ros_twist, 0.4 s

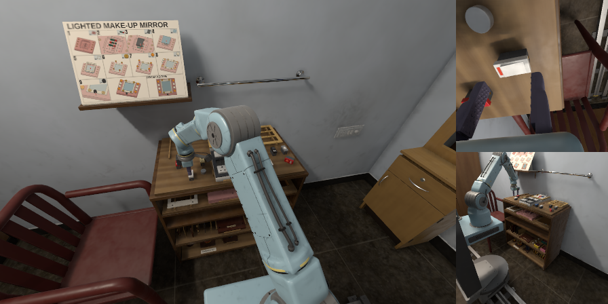R 596 234 864, 0 0 -100, -100 -1 0, 53. Base. Head -11 40. Camera 24 169 1437, 76 -14 -64, -19 -98 0

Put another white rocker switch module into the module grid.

twist: {linear: {x: 0.004, y: 0.000, z: -0.032}, angular: {x: 0.00, y: 0.00, z: 0.00}}
gripper: {position: 0.053}
cmd_vel: {linear: {x: 0.000, y: 0.000}, angular: {z: 0.000}}
head: {pan: 0.00, tilt: 0.00}
